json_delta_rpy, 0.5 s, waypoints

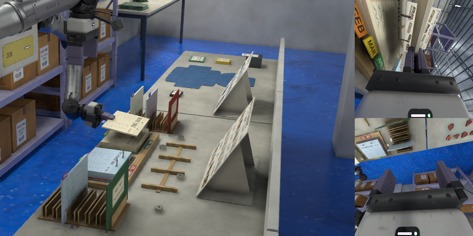R 420 -281 540, 0 0 -100, 0 -100 0, 94. L 277 405 116, 99 2 -13, 13 0 99, 6. Base. Camera 920 -1575 862, -17 93 -33, 98 20 6

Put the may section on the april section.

{"right": {"position": {"x": 0.0, "y": 0.7, "z": -0.1}}, "left": {"position": {"x": 0.2, "y": 0.2, "z": -11.9}, "rotation": {"roll": 0.1, "pitch": -1.8, "yaw": 0.1}, "grip": 0.00}}
